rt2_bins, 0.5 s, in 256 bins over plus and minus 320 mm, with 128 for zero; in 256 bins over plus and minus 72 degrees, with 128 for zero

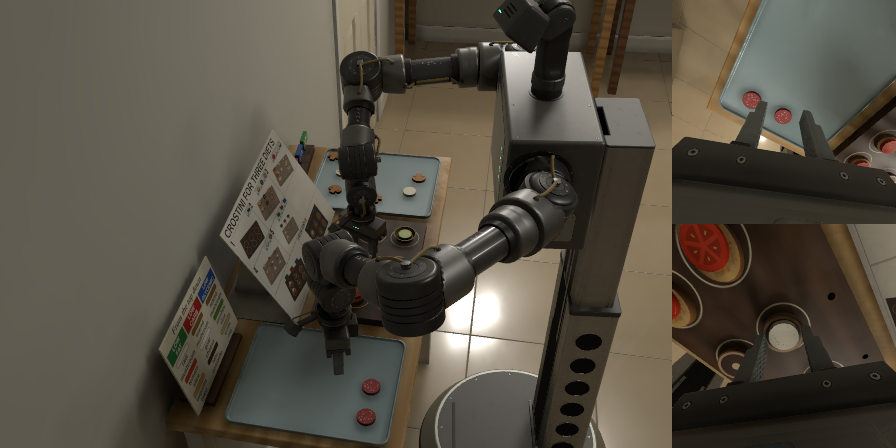R 435 -4 55, 0 0 -100, 87 -50 0, 43. L 451 395 135, 0 0 -100, 25 -97 0, 42. Base. Camera 275 1379 1346, 12 -75 -65, -99 -12 -5

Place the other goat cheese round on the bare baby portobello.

0 116 90 137 128 128 128 155 128 128 128 128 128 128 157 128 128 128
